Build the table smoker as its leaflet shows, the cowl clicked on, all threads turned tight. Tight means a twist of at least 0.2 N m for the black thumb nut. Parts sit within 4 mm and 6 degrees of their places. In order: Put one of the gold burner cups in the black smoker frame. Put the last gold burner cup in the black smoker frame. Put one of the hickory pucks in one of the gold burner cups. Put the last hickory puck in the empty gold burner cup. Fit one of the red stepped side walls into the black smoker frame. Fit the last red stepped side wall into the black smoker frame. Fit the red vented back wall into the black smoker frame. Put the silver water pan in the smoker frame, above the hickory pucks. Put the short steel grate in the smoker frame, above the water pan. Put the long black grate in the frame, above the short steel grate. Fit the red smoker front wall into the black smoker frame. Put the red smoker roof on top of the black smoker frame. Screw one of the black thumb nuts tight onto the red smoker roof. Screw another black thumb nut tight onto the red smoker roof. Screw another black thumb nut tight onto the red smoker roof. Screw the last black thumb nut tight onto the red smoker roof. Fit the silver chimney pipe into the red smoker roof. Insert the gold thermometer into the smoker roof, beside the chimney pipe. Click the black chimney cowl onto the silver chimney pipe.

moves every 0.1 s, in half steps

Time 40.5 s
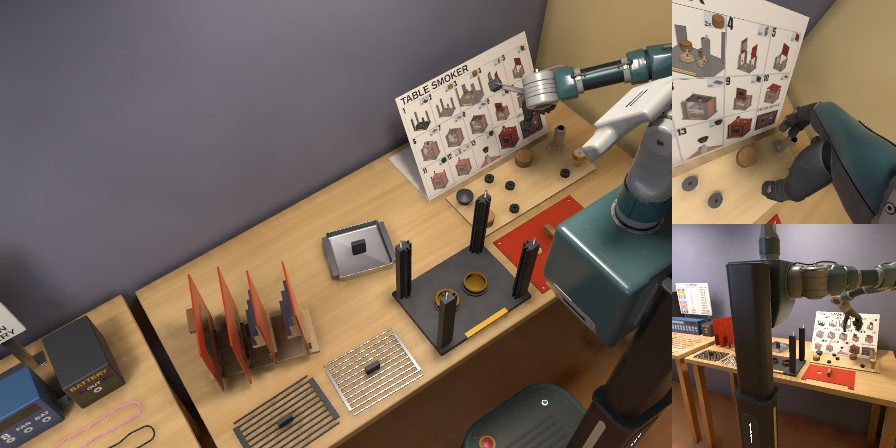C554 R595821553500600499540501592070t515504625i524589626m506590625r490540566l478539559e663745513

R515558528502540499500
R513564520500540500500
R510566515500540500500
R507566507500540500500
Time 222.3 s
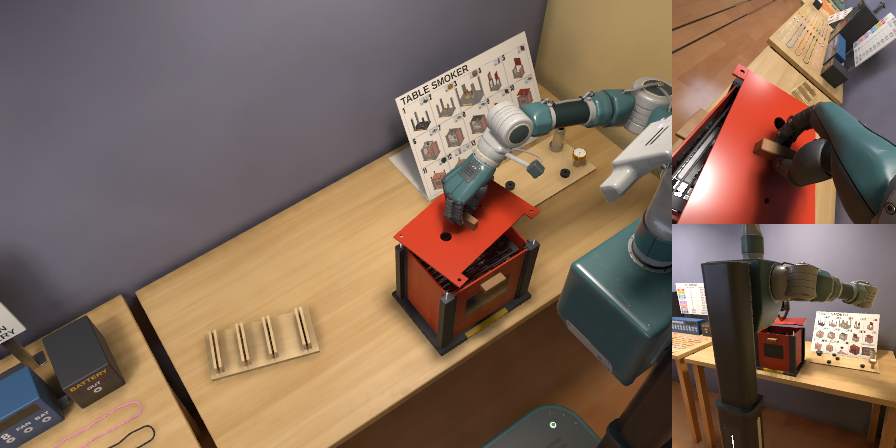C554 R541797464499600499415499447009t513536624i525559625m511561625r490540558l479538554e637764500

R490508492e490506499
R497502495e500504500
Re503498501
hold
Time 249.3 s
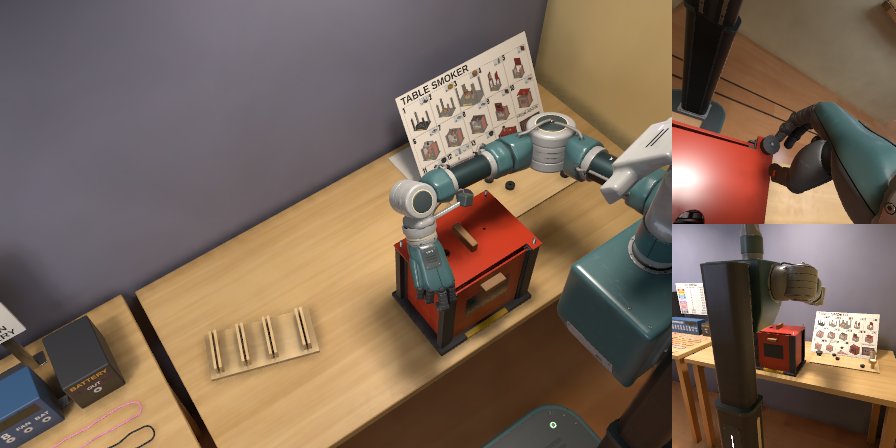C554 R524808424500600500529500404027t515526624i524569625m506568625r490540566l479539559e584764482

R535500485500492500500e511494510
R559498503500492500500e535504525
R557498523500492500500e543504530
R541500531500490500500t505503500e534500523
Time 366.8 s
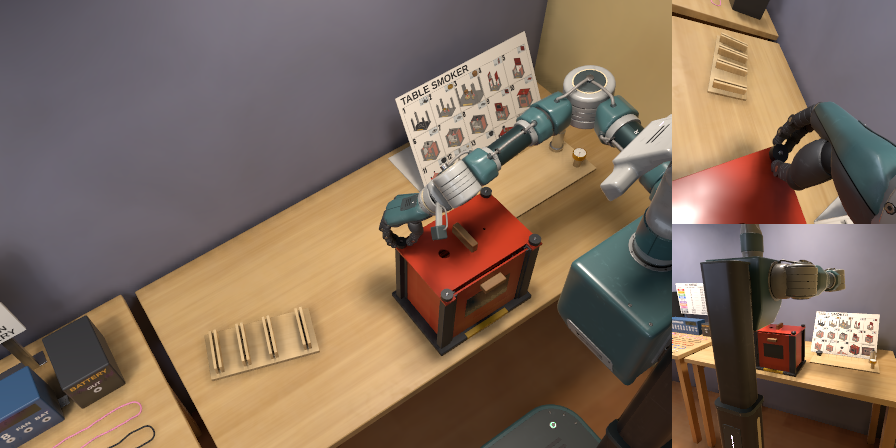C554 R508808458500600500403500526016t515532624i525562625m506563625r490543556l478541551e603748495

R499500498500514500500t508522492
R500500500500514500500
R500500500502514499500
R502500499502514499500
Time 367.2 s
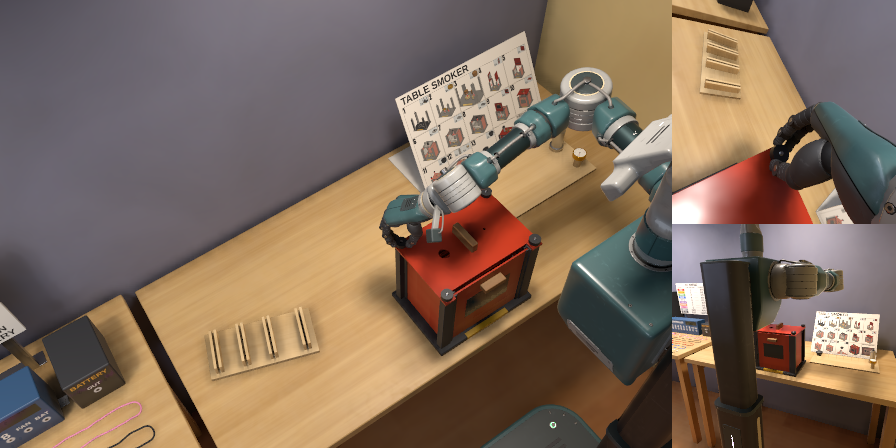C554 R508808458500600500406500535016t516532624i524562625m506563626r490543556l478541551e601749494

R502500499500520500500
R503500501500530500500
R503500501500532500500e479498490
R503500501502524499500
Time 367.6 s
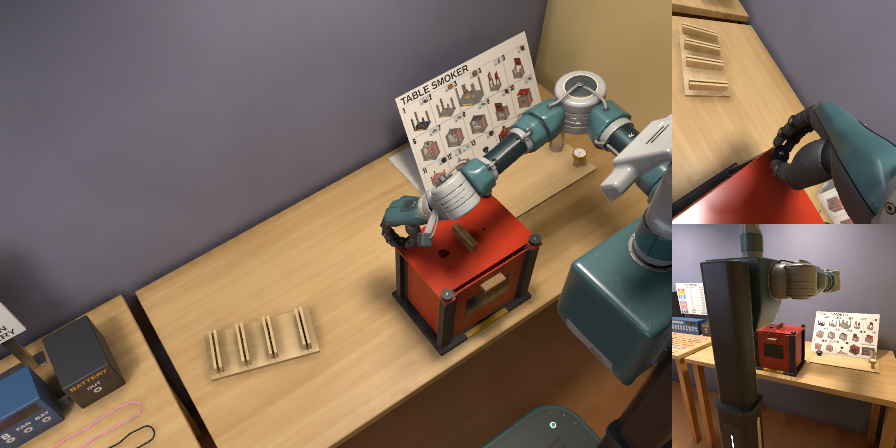C554 R508808458499600500413500550016t514532624i524562625m506564626r490543556l478541551e598749493

R503500501502518499500m500486494
R503500501500516500500
R503500501499516498500t510523492
R504500502499514498500
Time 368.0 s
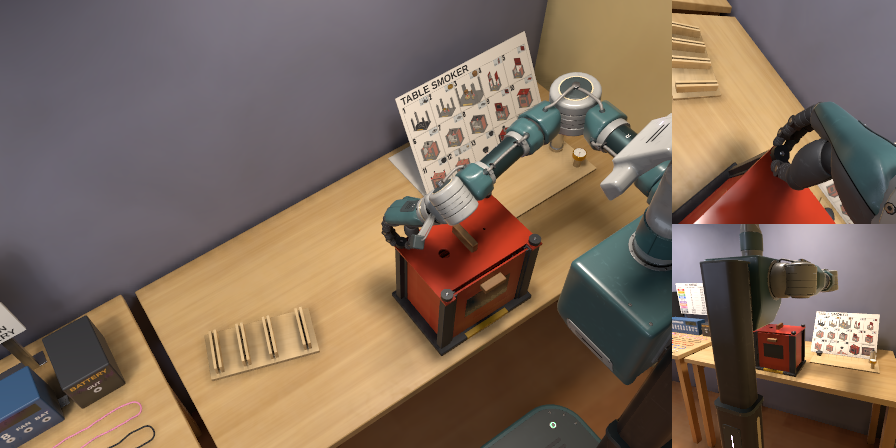C554 R508808458500600500419500559016t514532624i524561625m506564626r490543556l478541551e596749492

R504500502502514499500
R504500502502516499500
R502500499500500500500t512523491i498490496
hold
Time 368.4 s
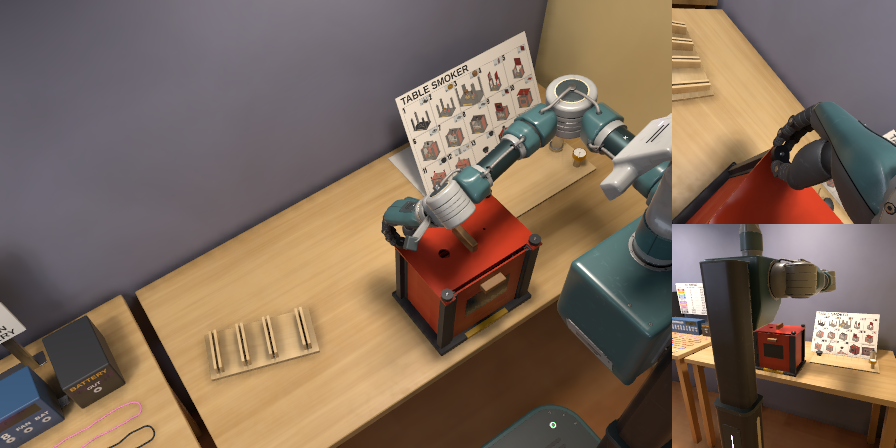C554 R508808458500600500422500563016t513531624i524561625m506564626r490543556l478541551e594749491

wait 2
R502498499
Rt510520493m499487494
Rt505509498i498496499m500494498
Rt500499500i500501500m501500500
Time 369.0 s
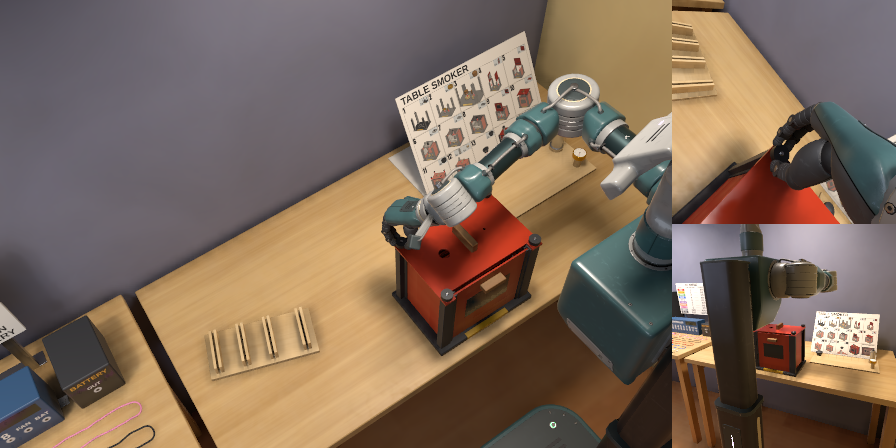C554 R508808458500600500421500562017t514531624i525561625m506564626r490543556l478541551e595749491

R502496499t500499500m500501500
Rt501499500i500502500m500501500
R502496499t501498500i500502500m500502500
R501494497t501497500i500503500m500504500
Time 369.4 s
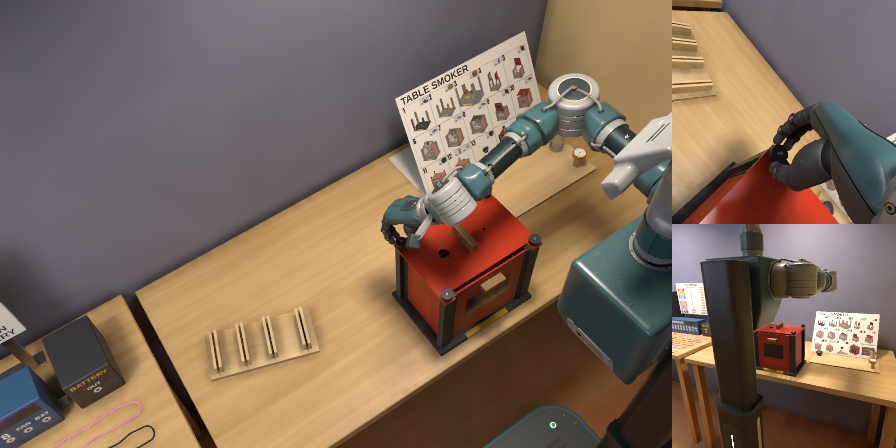C554 R508808458500600500422500562023t515528625i525565625m507567626r490543556l478541551e595749491

Rt500490499i500509499m500508499r500498504l500500503
R500496496t500487499i499515499m500512499r500499503l500499503
R501484497t500489500i499511500m500509499r500498507l501498506
R503464498m500505500r500499504l500499504
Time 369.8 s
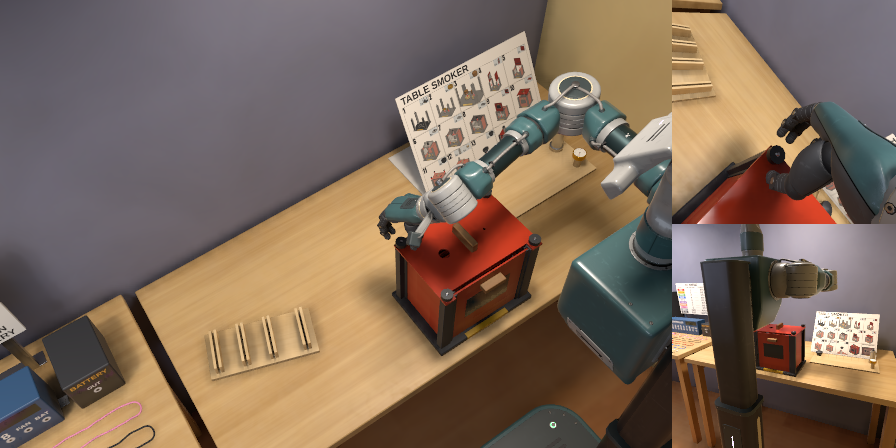C554 R508805458500600500422500562047t515516624i524578625m507578625r490541561l479540555e595748491

R520452516500504500500l500500503
R541454538500508500500r500500502l500500502e547468522
R562466560500512500500t500501500
R577480572500512500500r500500502
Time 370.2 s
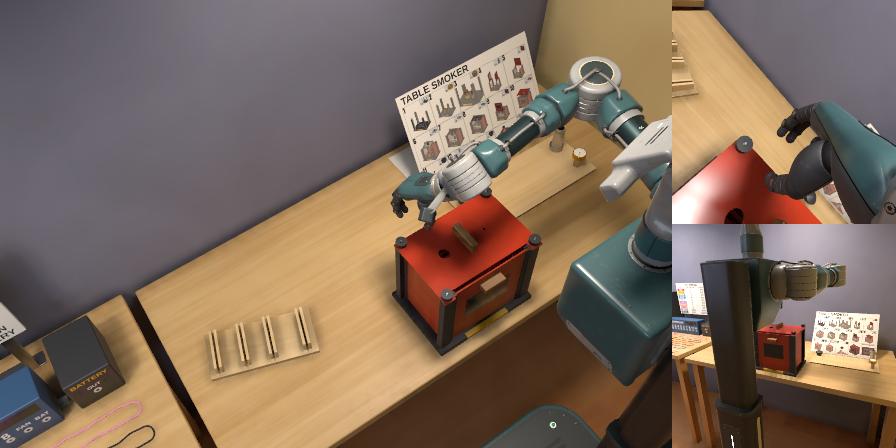C554 R518797467499600500426500567049t515515624i524579625m507579625r490540564l478540558e604743495

R581492579500514500500r500500502l500500501
R581498579500514500500e599500525
R580500577501512497500r500500502e596494517
R579500576501512497500l501499501e600496512
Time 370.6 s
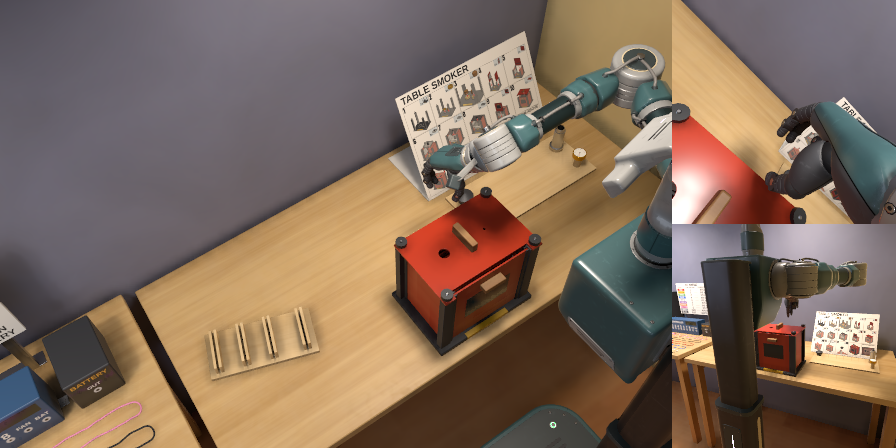C554 R535796484500600500432500573048t515515624i524579625m507579625r490540566l478540559e625742501

R579502576500514500500e598502504
R580498577500514500500e602502499
R581498579500514500500e597502493
R581498579502514499500e597504488
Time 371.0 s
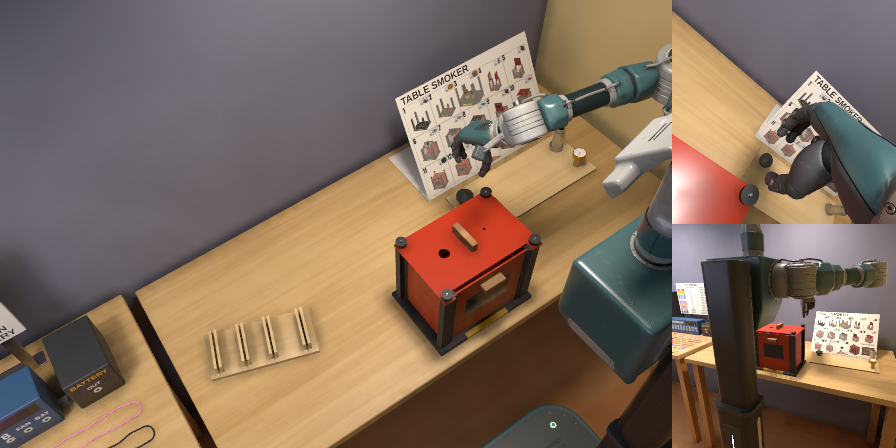C554 R552796501499600500440500580048t515515624i524579625m507579625r490540566l479539560e646743501

R580500577502512499500e591502483
R580500577502512499500
R578498578500514500500
R580498577500514500500
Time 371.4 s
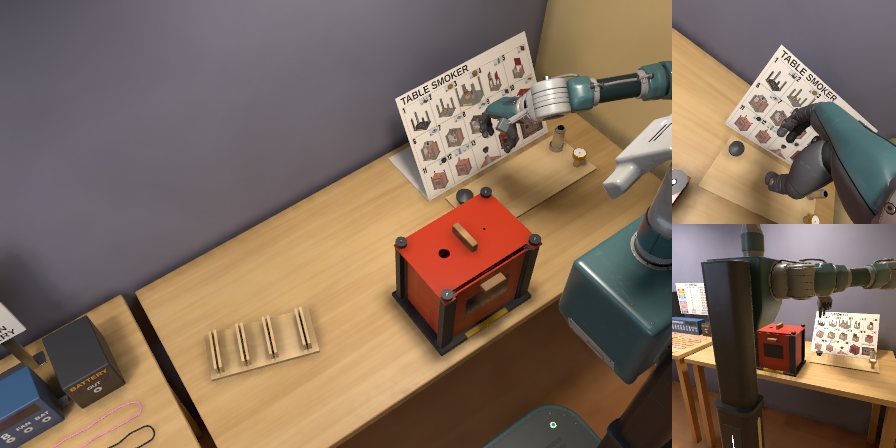C554 R570796518499600500448500585048t515515624i524579625m507579625r490540566l479539560e664744497

R580500577500514500500
R580500577500514500500e558498472
R580500577502514499500
R578500578502514499500
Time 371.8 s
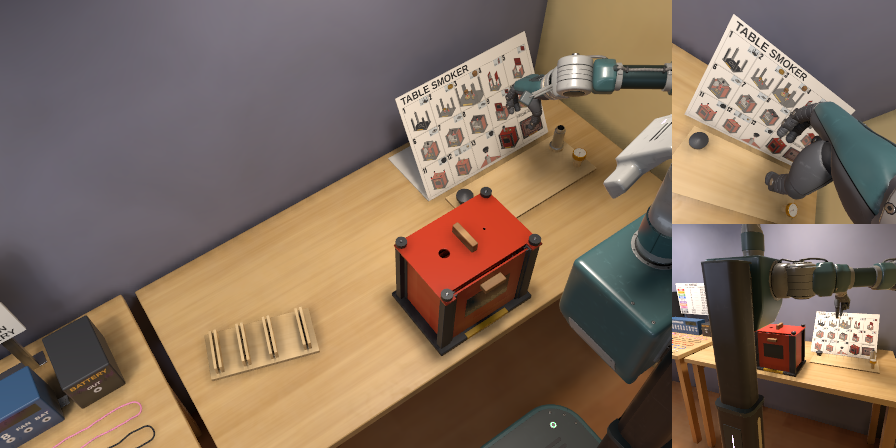C554 R587797535500600500456500590048t515515624i524579625m507579625r490540566l479539560e676744491

R580508577500512500500
R580514577500512500500
R579524576502514499500
R575532573502514499500
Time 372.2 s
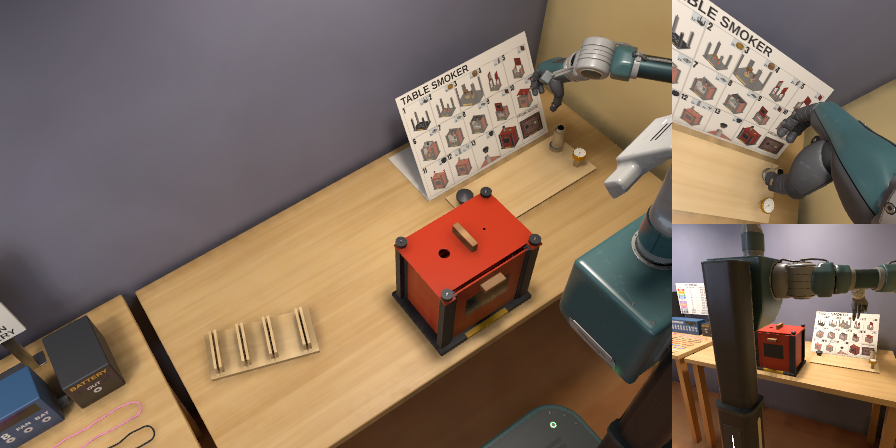C554 R604801551500600500465500594048t515515624i524579625m507579625r490540566l479539560e683746487

R570546569502514499500e511506495
R565556565503514501500
R560570557503514501500
R552586548500514500500
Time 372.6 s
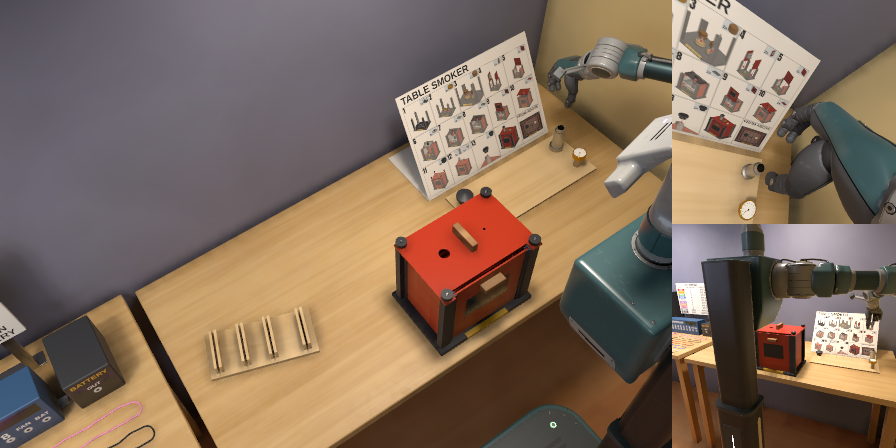C554 R617814565500600500475500597048t515515624i524579625m507579625r490540566l479539560e685748486

R540596536500514500500
R526600526502514499500
R517594515502512499500
R509582506500510500500e474526512
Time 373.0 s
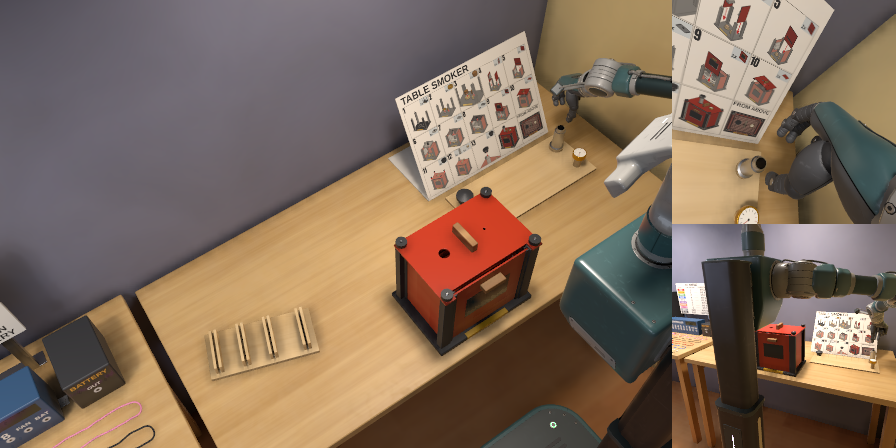C554 R623834570500600499483501599048t515515624i524579625m507579625r490540566l479539560e680755488

R504562500501508502500e477518512
R499540498
R498520497502502499500
hold
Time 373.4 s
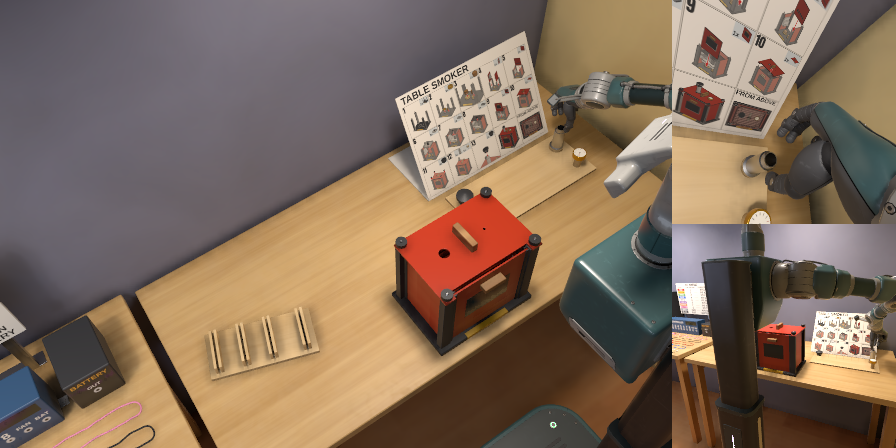C554 R624842571500600500486500599048t515515624i524579625m507579625r490540566l479539560e677758490

hold
R501498497
hold
R500504496
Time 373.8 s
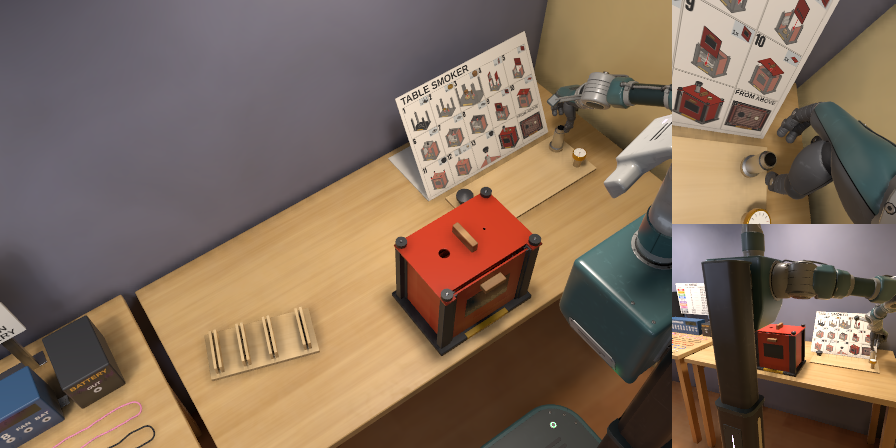C554 R624842571500600500486500599048t515515624i524579625m507579625r490540566l479539560e677758490

R500520493
R501538490
R502554492
R501558494
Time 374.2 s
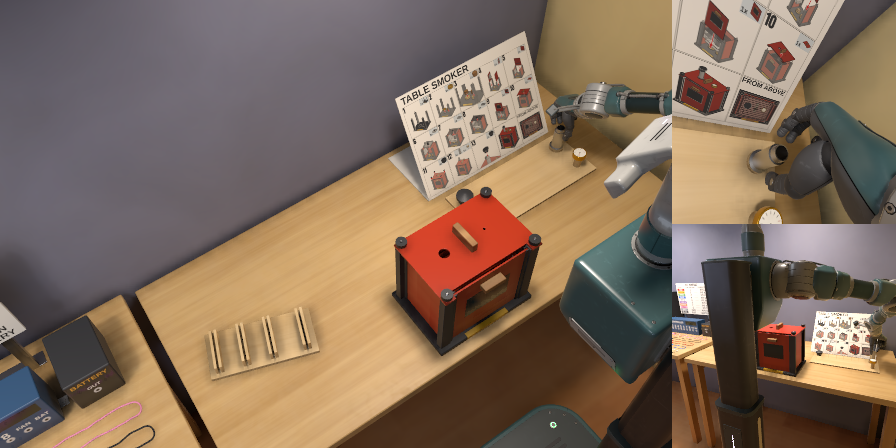C554 R624851570500600500486500599048t515515624i524579625m507579625r490540566l479539560e675761490

R500550496
R500534496
R500516496
R500504496501500502500
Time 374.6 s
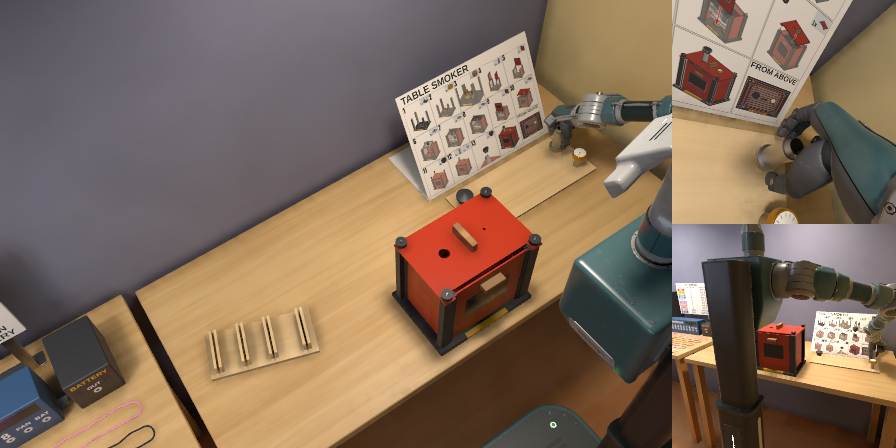C554 R624858570500600500486500599048t515515624i524579625m507579625r490540566l479539560e672765491

hold
hold
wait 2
R499496498
hold
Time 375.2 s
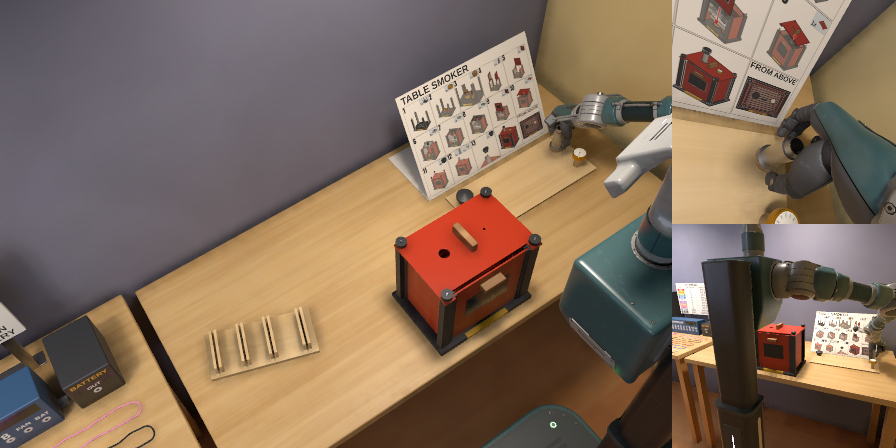C554 R624858570500600500486500599048t515515624i524579625m507579625r490540566l479539560e672765491

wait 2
Rt500504500i499496500m500496500
Rt500510500i499491500m500490500
Rt500512500i500488500m500488500
Rt500511500i500489500m500488500
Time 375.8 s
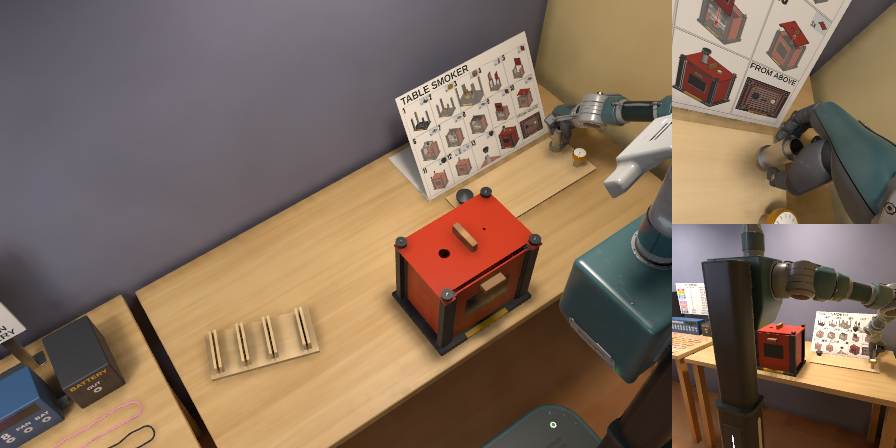C554 R624858570500600500486500599032t515523624i524570625m507570625r490540566l479539560e672765491

Rt500505499i500498500m500497499r500500499
Rt502517495i499492498m499492497r500500497l500501498
Rt504532487i498485495m499486493l500500497
Rt504537483i497480493m499482492r500500497l501500497
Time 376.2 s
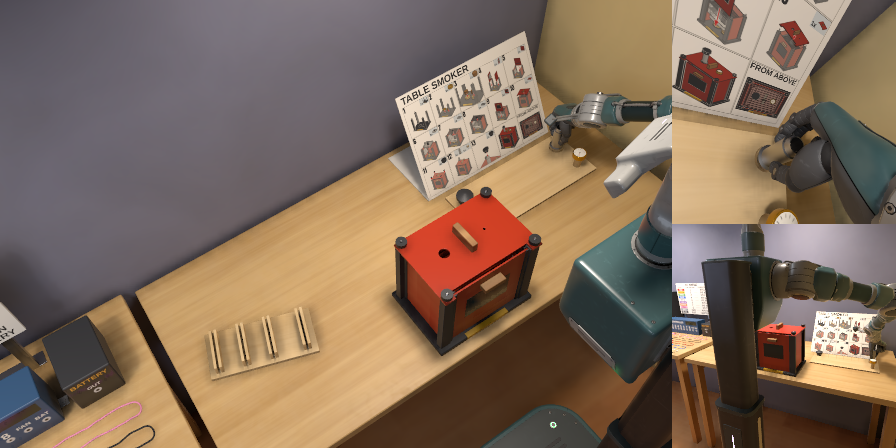C554 R624858570500600500486500599021t516530623i524567625m506565625r491540564l479539558e672765491

R498492497r500500497l501500497
R498474497t504535483i497478492m499480491
R501450497t503534485m499481492r500500497l500500498
R501424497t503532486i498480493m500482493r499500497l500500498
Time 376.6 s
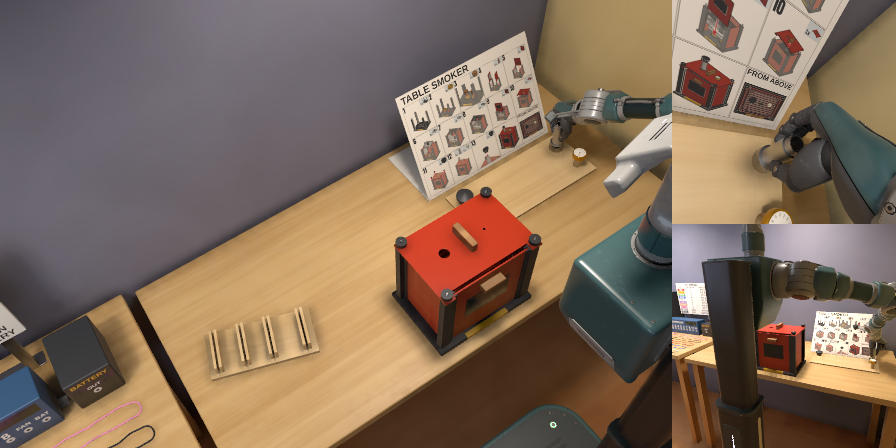C554 R624853570500600500486500599019t516531623i524566625m505564624r491540561l479539555e674763490

R500408496500498500500t502530487i497482494m501484493l500500498e526456493
R497396495t502527489i497485495m501486494r500501497l500501498
R496390493499496498500t501524491i497486496m500488495r500501498l500501498
R494386490t501521492i498488496m500489495r500501498
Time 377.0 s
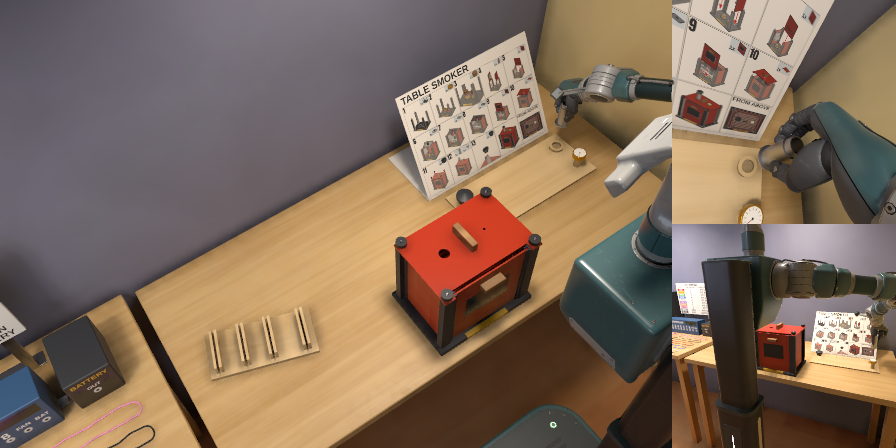C554 R624833569500600500485500599020t516530624i524566625m506564625r490541558l479540552e681754488

R491386486500496500500t500520493m500490496r500501499l500501499
R486390478t500519494i498489497
R481394470500498500500t500521493i498488497r500501499l500501499
R471398462500498500500t501523492i498488496m500489495r499501499
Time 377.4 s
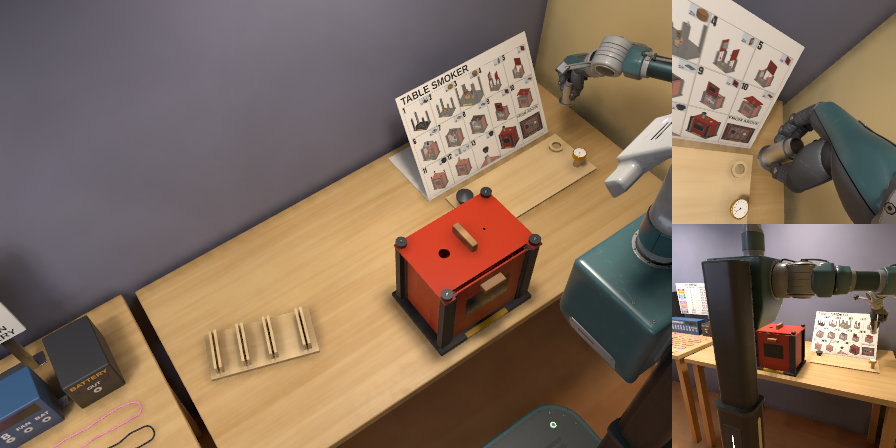C554 R621810566500600500483500599020t515529624i524565625m506564625r490542557l478541551e686748485

R463402453500496500500r499501499
R455412441r499501499e501474497
R450424432499498498500
R444436427499498498500t502524491r500501500
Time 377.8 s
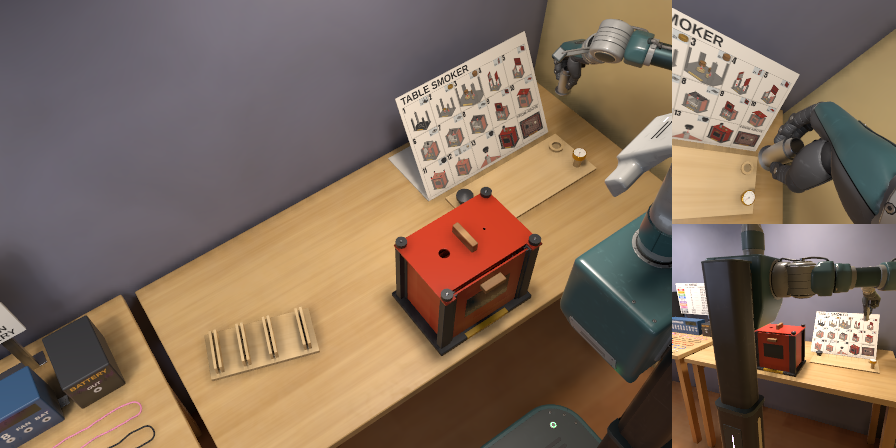C554 R612791555500600501481499598020t515529624i524565625m506564625r489543556l478541551e687744484

R440450420497496499500
R434462414498496501500
R431472411e476486515
R431480411500498500500e471484518
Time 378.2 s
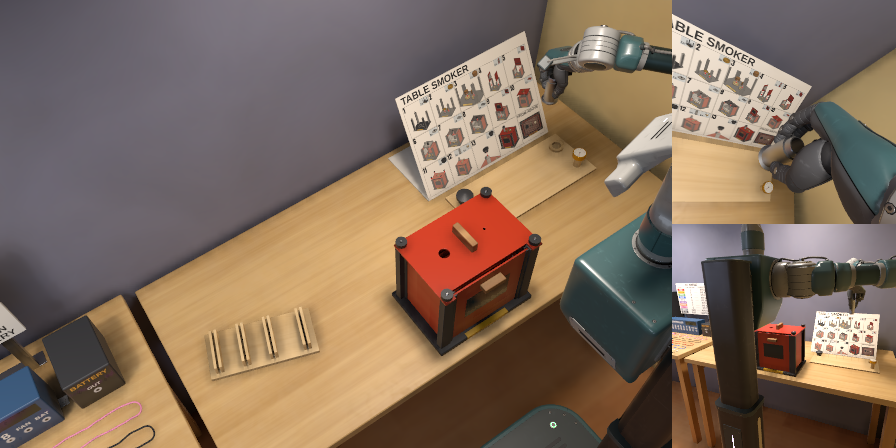C554 R601784540499600500479500598020t515530624i524565625m506564625r490543556l478541551e683741487

R430488409499496498500t502525491i498487496m499488495e460484523
R430494409
R432498408500496500500
R432500408
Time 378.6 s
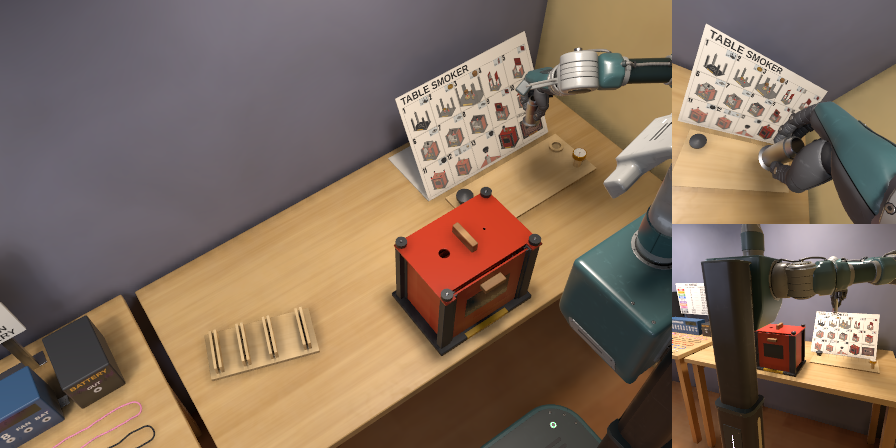C554 R585781520500600501477499597020t515530624i524565625m505564625r490543556l478541551e673738492

R432500408498498501500
R430498409497498499500e420482527
R430498409499496498500e413478524
R430498409e404484521
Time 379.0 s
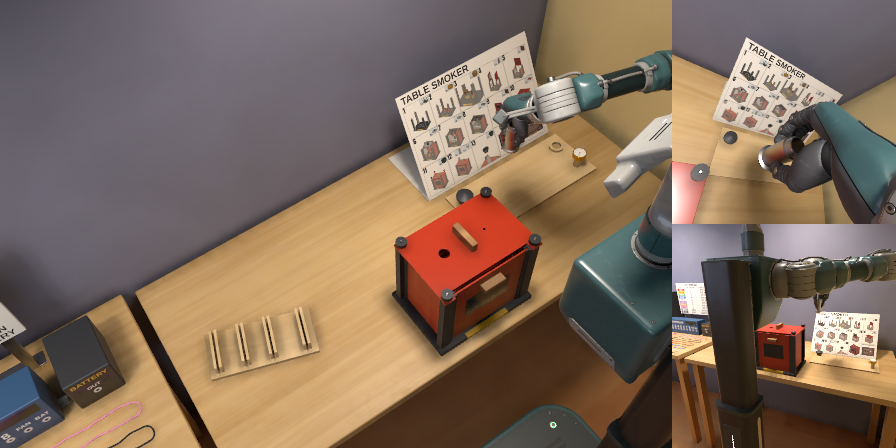C554 R570781501500600500475500597020t515530624i524565625m505564625r490543556l478541551e656735498

R431500406500496500500e401488516
R432502408e394488508
R432504408e390486501
R430506409498498501500e389470490
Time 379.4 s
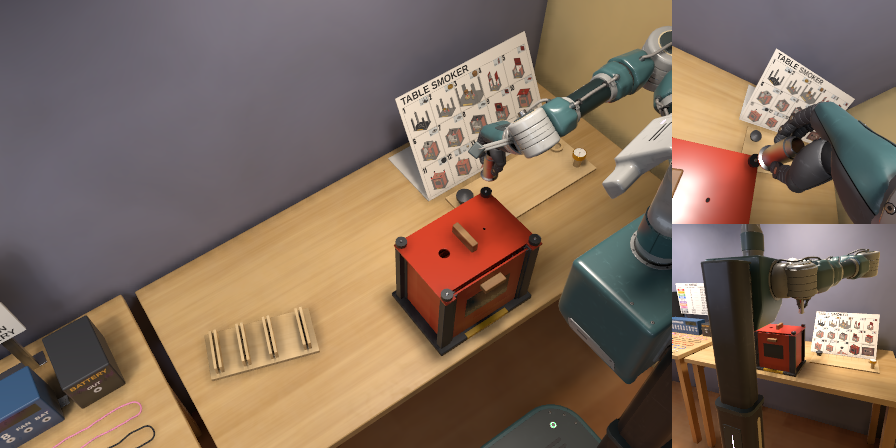C554 R556782483500600500474500596020t515530624i524565625m505564625r490543556l478541551e633732500

R430510409498496501500e390466480
R433514410500496500500e391460470
R434520411e392468464
R437528417500498500500e395492462
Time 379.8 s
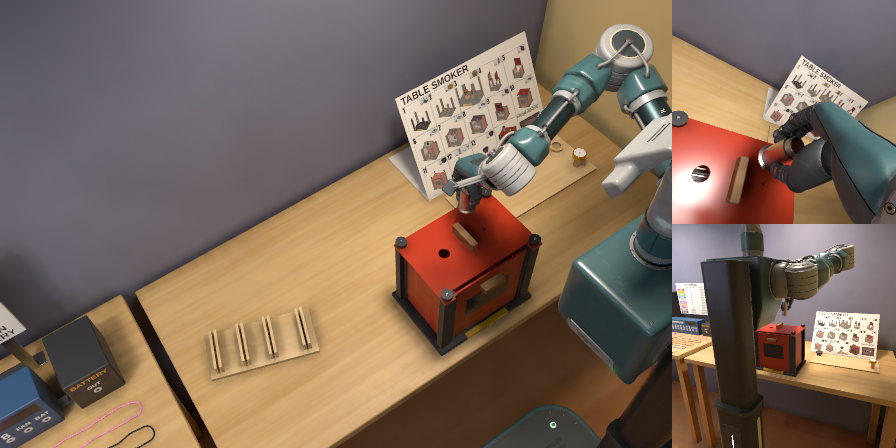C554 R541785465500600500471500596020t515530624i524565625m505564625r490543556l478541551e609724494

R445538424t502524491m501488495e406516465
R458548441500496500500e428528472
R471548459e449528480
R485538476498498501500
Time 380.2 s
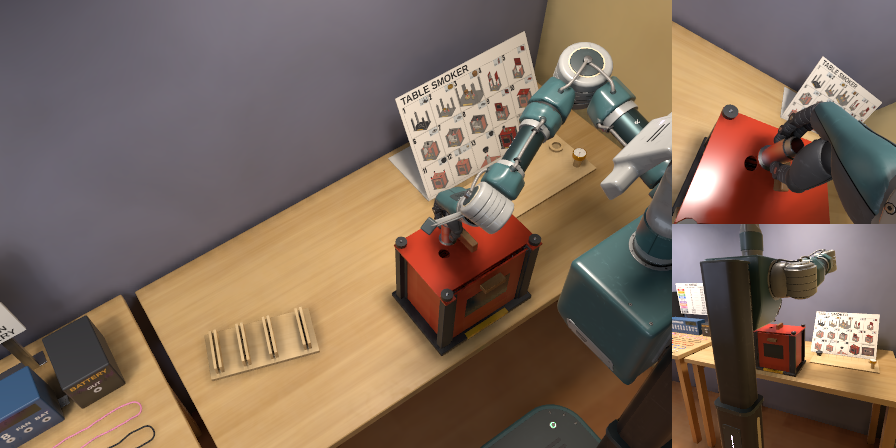C554 R532794453500600501470500595020t515530624i524565625m507564625r490543556l478541551e593728488

R494526487
hold
hold
hold
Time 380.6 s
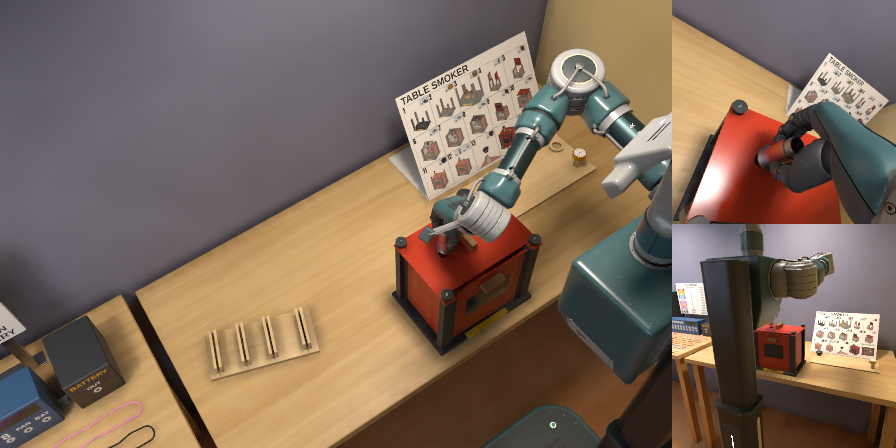C554 R531798451500600500469500595020t515530624i524565625m507564625r490543556l478541551e591731487

Rt502523492m499489496l502497503
R499500498
hold
Ri497487496l501499502
hold
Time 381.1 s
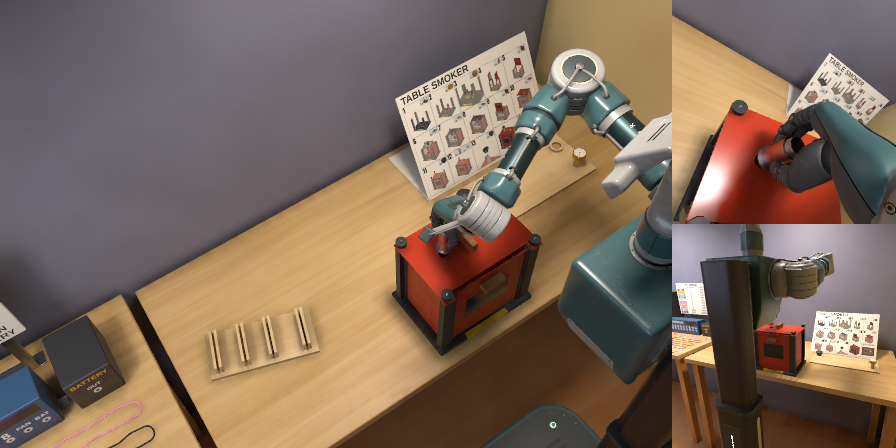C554 R531798451499600500469500595020t515530624i524565625m506565625r490543556l479538553e591731487

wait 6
R501500497
hold
hold
R498506494503500501500
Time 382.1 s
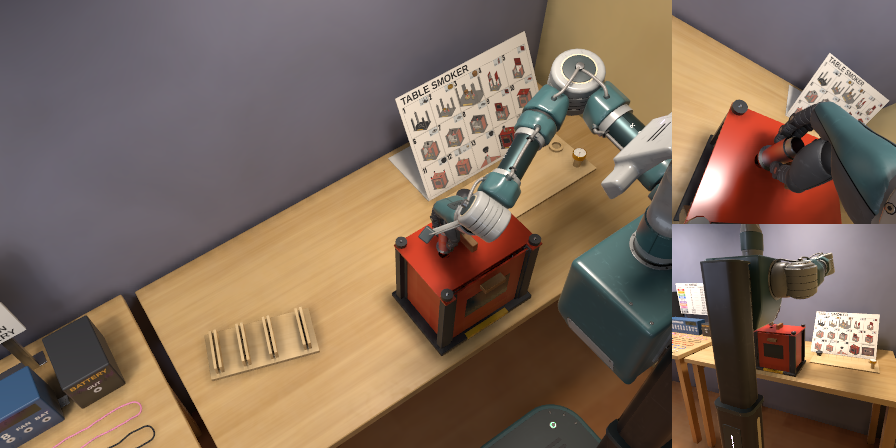C554 R531798451499600500469500595020t515530624i524565625m506564625r490543556l479538554e591731488

R496512490
R496514493
R498510497
R502506499
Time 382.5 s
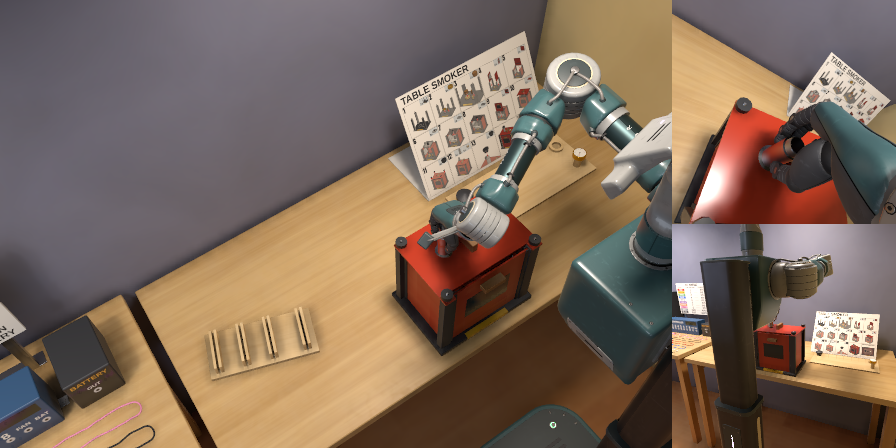C554 R530801451499600501469499595020t515530624i524565625m506564625r490543556l479538554e590732487

hold
hold
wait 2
R501498497501500502500
R502500496
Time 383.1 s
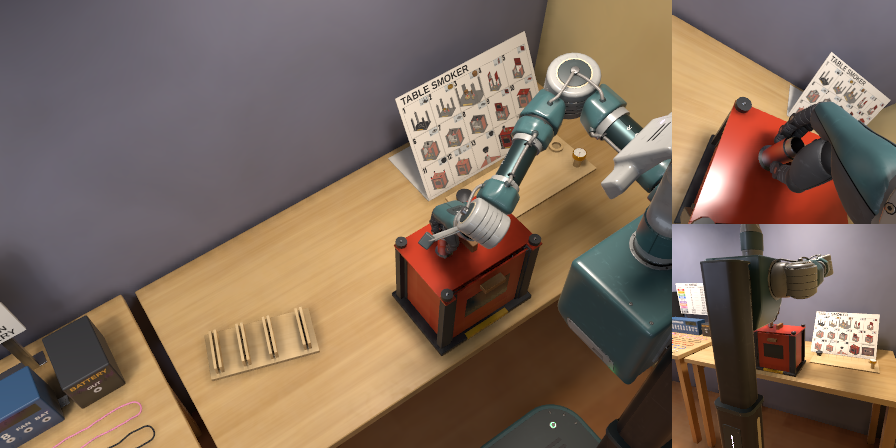C554 R530801451499600501469499595020t515530624i524565625m506564625r490543556l479538554e590732487

R503502498
R502504499
R501506497
R500506496
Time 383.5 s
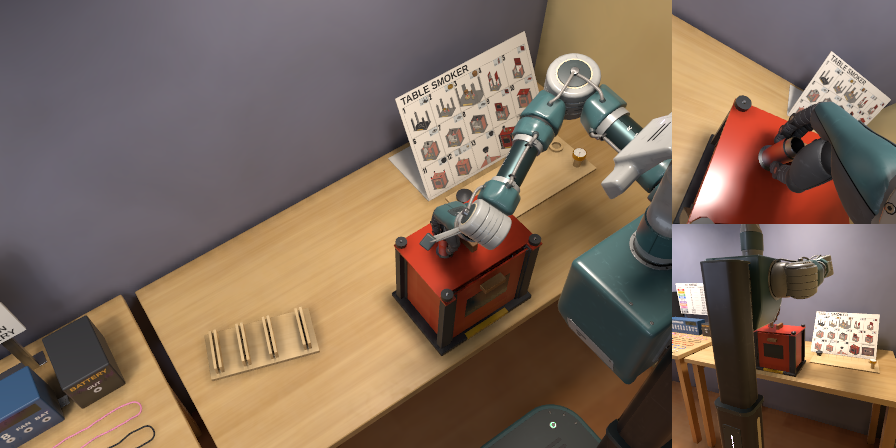C554 R531802451498600501469499595020t515530624i524565625m506565625r490543556l479538554e590733487

R500506496
R501510497
R501500497
hold
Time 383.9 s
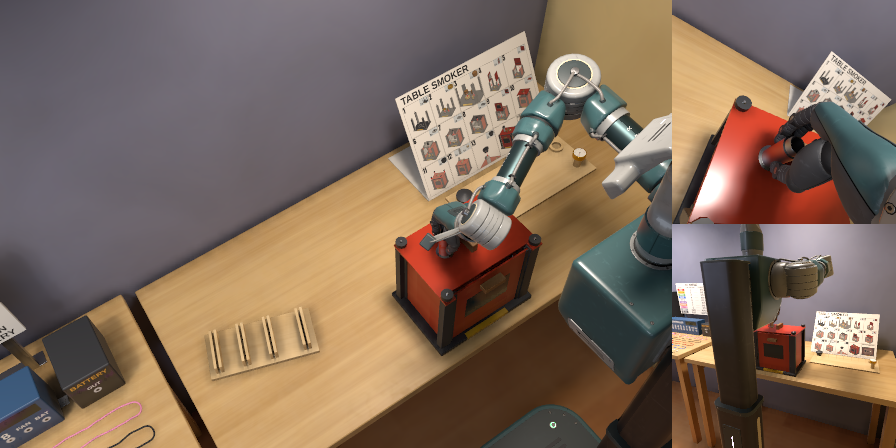C554 R531802451498600501469499595020t515530624i524565625m506565625r490543556l479538554e590733487

hold
hold
hold
hold
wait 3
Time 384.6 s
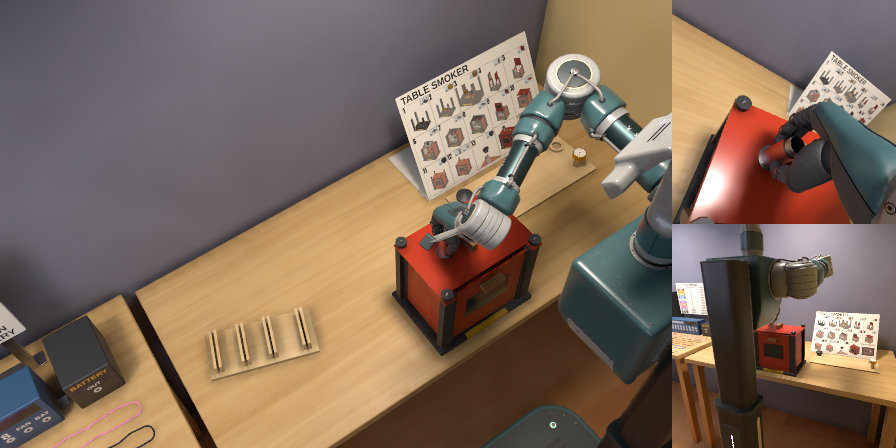C554 R531802451499600501469499595020t515530624i524565625m506565625r490543556l479538554e590733487

R499502498
hold
hold
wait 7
R499498498503500501500
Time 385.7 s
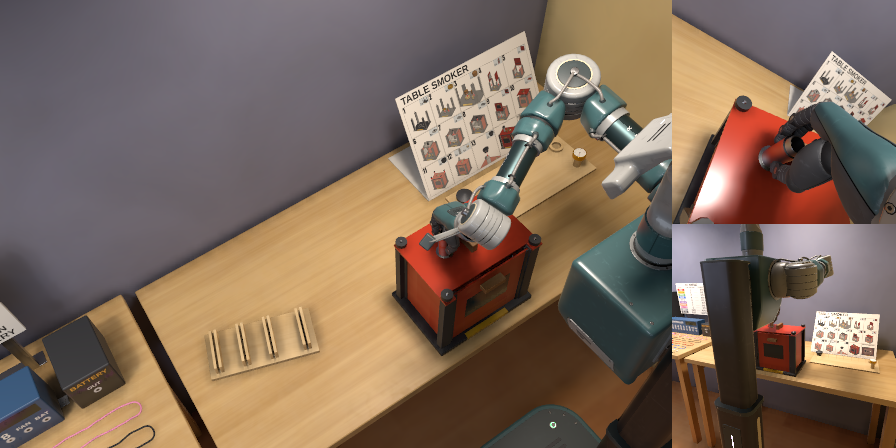C554 R531802451499600501469499595020t515530624i524565625m506565625r490543556l479538554e590733487

R501498497504500502500
R501498497506500506500
R502498496505500504500
hold
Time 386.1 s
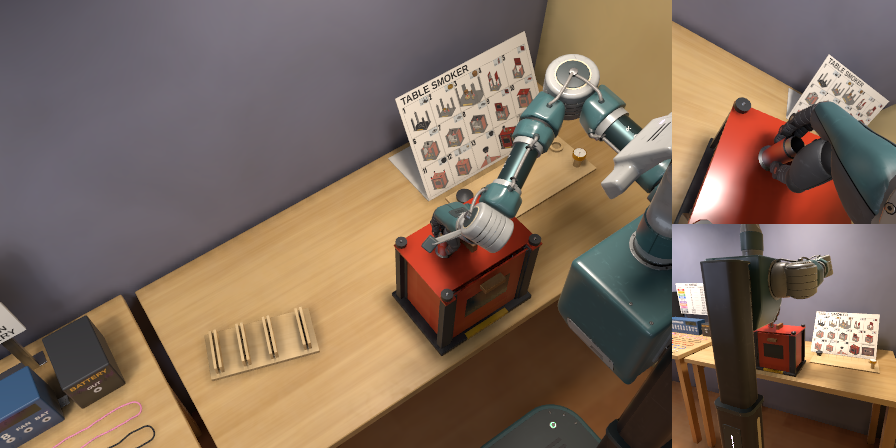C554 R531802451496600504469495595020t515530624i524565625m506565625r490543556l479538554e589733487

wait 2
R499500498
R499504498
R501506497
R501508497
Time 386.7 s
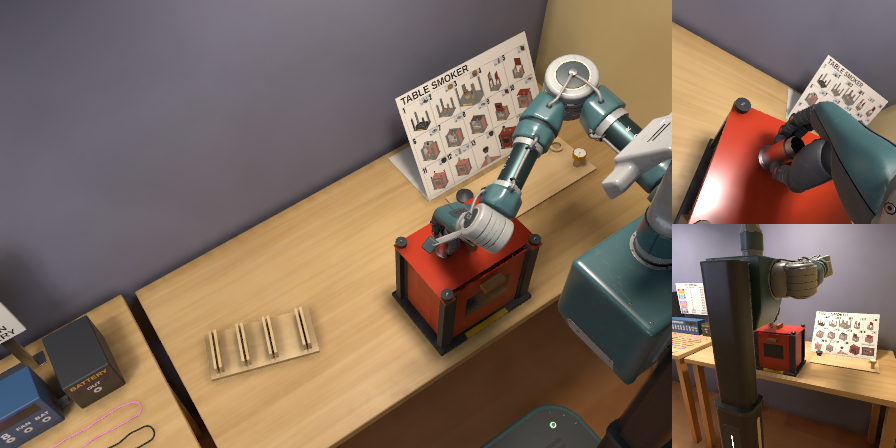C554 R531802451496600504469495595020t515530624i524565625m506564625r490543556l479538554e589733487

R501512497
R499498498
hold
R499500498
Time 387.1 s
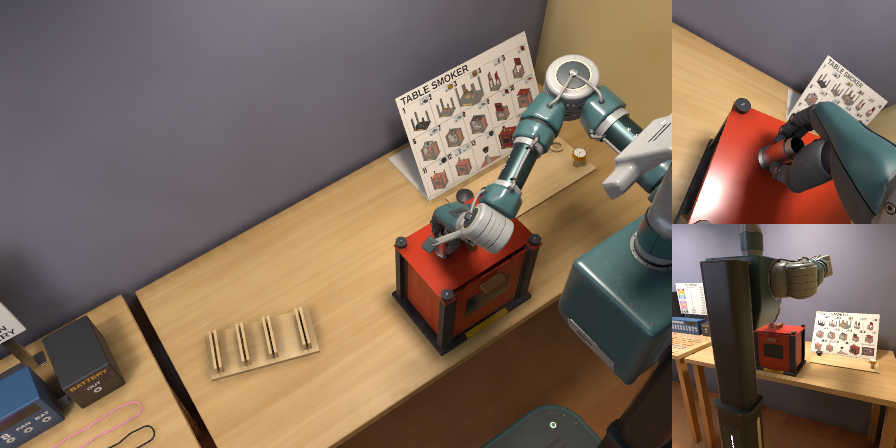C554 R530802451496600504469495595020t515530624i524565625m506564625r490543556l479538554e589733487

hold
hold
hold
hold
R502502496
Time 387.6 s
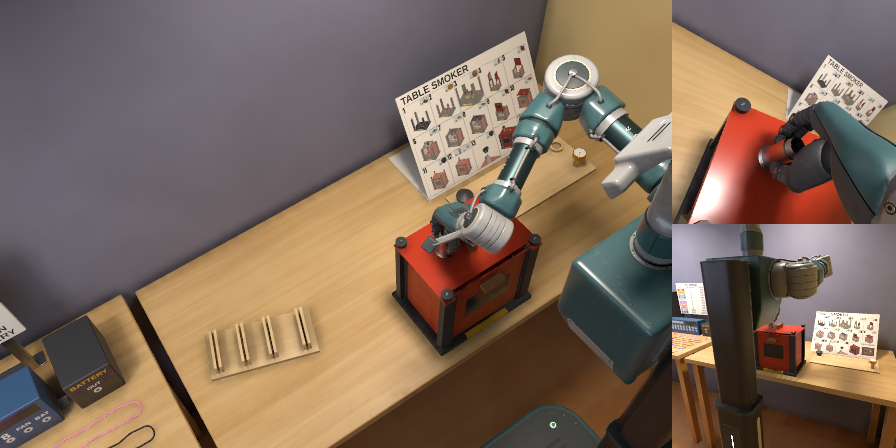C554 R530802451496600504469495595020t515530624i524565625m506564625r490543556l479538554e589733487

hold
R503502493
hold
hold
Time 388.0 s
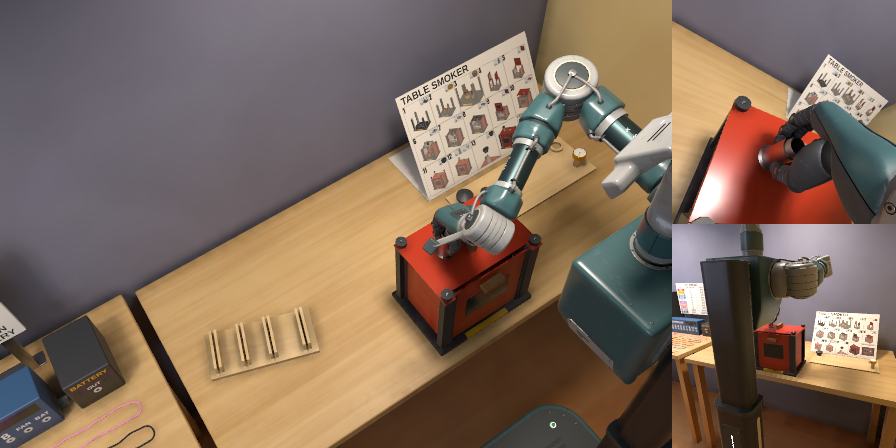C554 R531802451496600504469495595020t515530624i524565625m506564625r490543556l479538554e589733487

hold
hold
R501500497
R501502497
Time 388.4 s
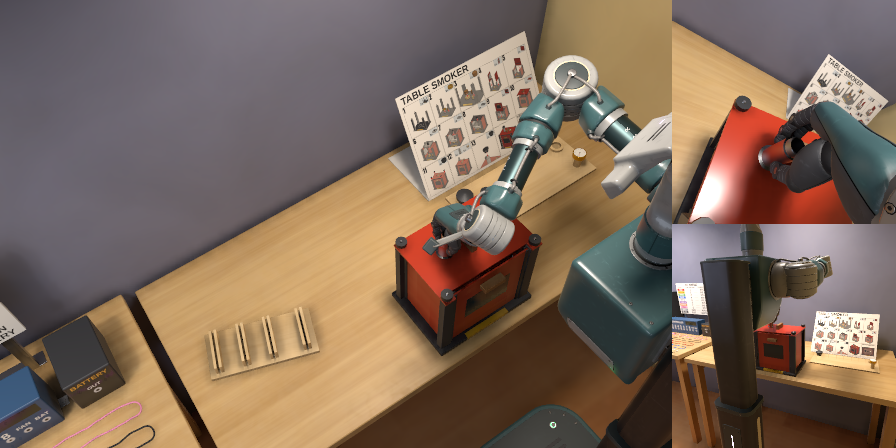C554 R531802451496600504469495595020t515530624i524565625m506564625r490543556l479538554e589734487

hold
R501502497
R501502497
hold
